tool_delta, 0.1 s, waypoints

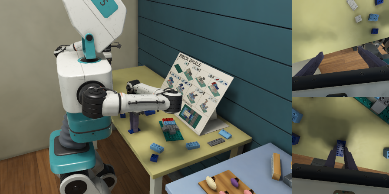R -55 770 1124, 0 100 0, 53 0 -85, 25. L -243 596 1472, 0 100 0, 33 0 -94, 128. Base. Camera 1569, 1 45 89, 100 -1 0

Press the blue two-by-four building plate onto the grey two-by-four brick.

R500499500499501499476 L500500500 B500500500
